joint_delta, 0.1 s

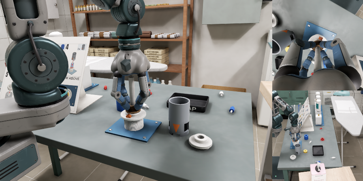R joints 43 -15 -8 139 0 49 -97, 391 -224 88, 0 0 -100, 35 93 0, 26, tips 0 -22 157, 23 0 157, 0 23 157, -23 0 156. Torso joints 574. Base. Camera -99 -521 328, 82 47 -33, 48 -87 -5

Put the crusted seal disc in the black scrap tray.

R501499471480500548500485t500508497i487500494m500486494r511500495 B500500500
